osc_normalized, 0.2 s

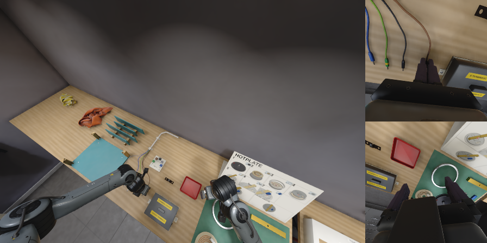R 274 -167 212, 0 0 -100, 0 -100 0, 94. L 366 215 32, -4 3 -100, -56 -83 0, 7. Base. Camera 232 -10 917, 58 -8 -81, -14 -99 0

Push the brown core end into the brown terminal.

[0.000, 0.000, 0.000, 0.000, 0.000, 0.000, -1.00, 0.116, -0.039, 0.107, -0.130, -0.173, -0.002, 0.99, 0.000, 0.000, 0.000]
